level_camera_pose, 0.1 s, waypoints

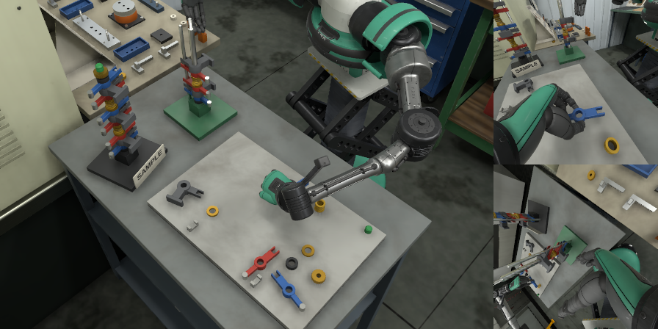R -140 832 1261, 51 17 -84, -42 90 -8, 96, tips 15 -12 123, 21 106 124, 4 106 125, -13 107 122, -28 104 102. L 98 995 727, 34 88 33, 71 -1 -70, 14, tips 15 -28 124, 15 -67 125, 7 -45 63, -10 -43 56, -22 -42 51. Base. Camera 1079, -1 77 63, 100 1 0
R465708565551517416458590492096t500500500i500500500m500500500r500500500l500500500 L525749432534588533571499430014t500500500i500500500m500500500r500500500l500500500 B500500500

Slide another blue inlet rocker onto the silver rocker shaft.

L520739439527588539583499445000t501488496i502511497m500501500r500499500l501501501
